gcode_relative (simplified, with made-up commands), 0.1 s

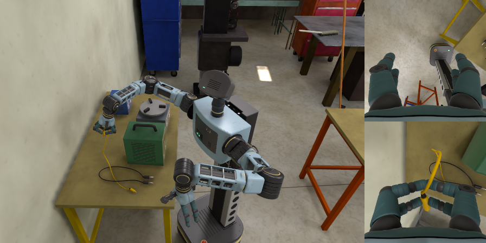R 562 -369 307, 31 -17 -94, -88 31 -35, 0, tips 19 -3 109, 19 7 110, -19 11 107, -19 -12 108. L 437 312 382, 0 0 -100, 0 -100 0, 112, tips 19 66 131, 19 -66 131, -19 -66 131, -19 66 131. Base. Camera 727 787 1268, -40 -67 -63, -86 51 1

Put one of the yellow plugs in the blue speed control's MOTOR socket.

T1 G91 G1 X-1.8 Y-17.5 Z18.3 A0.4 B-1.8 C-2.8 S0.0
